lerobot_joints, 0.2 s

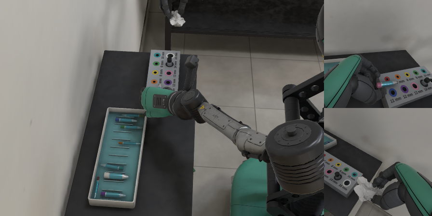R joints 93 72 -102 111 -99 36 -144, 499 -211 119, -6 33 -94, 98 21 1, 9, tips 12 29 125, 25 53 126, 8 51 127, -10 43 56, -22 42 51. L joints 92 55 -119 110 14 -17 132, 506 74 71, 4 -71 -70, -100 -6 0, 16, tips 15 -25 124, 15 -68 126, 6 -44 74, -10 -40 66, -21 -39 59. Torso joints 306. Base. Camera 385 897 960, 9 -65 -75, -99 -13 0
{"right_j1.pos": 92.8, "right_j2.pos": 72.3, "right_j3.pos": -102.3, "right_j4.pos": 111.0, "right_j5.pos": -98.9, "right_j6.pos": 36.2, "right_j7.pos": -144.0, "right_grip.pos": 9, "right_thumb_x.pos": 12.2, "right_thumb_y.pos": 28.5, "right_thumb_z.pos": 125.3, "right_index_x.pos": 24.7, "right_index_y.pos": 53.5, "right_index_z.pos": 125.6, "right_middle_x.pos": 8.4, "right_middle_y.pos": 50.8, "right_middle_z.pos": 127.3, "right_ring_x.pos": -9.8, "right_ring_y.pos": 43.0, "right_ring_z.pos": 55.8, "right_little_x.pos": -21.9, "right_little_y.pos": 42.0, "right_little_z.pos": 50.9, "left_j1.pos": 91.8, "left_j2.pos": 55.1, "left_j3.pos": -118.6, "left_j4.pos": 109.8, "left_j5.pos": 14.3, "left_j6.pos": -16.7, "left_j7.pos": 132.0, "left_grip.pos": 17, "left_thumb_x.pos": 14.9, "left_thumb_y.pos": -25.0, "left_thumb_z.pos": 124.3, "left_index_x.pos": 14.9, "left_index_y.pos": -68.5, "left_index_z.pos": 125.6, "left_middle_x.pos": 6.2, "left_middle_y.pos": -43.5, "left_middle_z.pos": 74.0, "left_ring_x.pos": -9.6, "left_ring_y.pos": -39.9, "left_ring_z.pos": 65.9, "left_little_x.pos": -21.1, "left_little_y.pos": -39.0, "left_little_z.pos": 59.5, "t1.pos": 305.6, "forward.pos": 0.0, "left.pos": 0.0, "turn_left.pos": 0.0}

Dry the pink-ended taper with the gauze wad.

{"right_j1.pos": 91.5, "right_j2.pos": 74.9, "right_j3.pos": -101.2, "right_j4.pos": 108.0, "right_j5.pos": -88.8, "right_j6.pos": 35.1, "right_j7.pos": -155.7, "right_grip.pos": 0, "right_thumb_x.pos": 16.2, "right_thumb_y.pos": 49.5, "right_thumb_z.pos": 119.3, "right_index_x.pos": 22.3, "right_index_y.pos": 46.2, "right_index_z.pos": 122.5, "right_middle_x.pos": 5.7, "right_middle_y.pos": 40.6, "right_middle_z.pos": 121.4, "right_ring_x.pos": -10.0, "right_ring_y.pos": 43.3, "right_ring_z.pos": 56.4, "right_little_x.pos": -21.5, "right_little_y.pos": 42.0, "right_little_z.pos": 51.0, "left_j1.pos": 91.7, "left_j2.pos": 55.1, "left_j3.pos": -118.6, "left_j4.pos": 109.8, "left_j5.pos": 14.3, "left_j6.pos": -16.6, "left_j7.pos": 132.0, "left_grip.pos": 17, "left_thumb_x.pos": 15.0, "left_thumb_y.pos": -24.9, "left_thumb_z.pos": 124.3, "left_index_x.pos": 14.6, "left_index_y.pos": -68.6, "left_index_z.pos": 125.5, "left_middle_x.pos": 5.8, "left_middle_y.pos": -42.9, "left_middle_z.pos": 73.5, "left_ring_x.pos": -9.6, "left_ring_y.pos": -39.9, "left_ring_z.pos": 65.7, "left_little_x.pos": -20.8, "left_little_y.pos": -38.9, "left_little_z.pos": 59.5, "t1.pos": 305.6, "forward.pos": 0.1, "left.pos": 0.0, "turn_left.pos": 0.0}
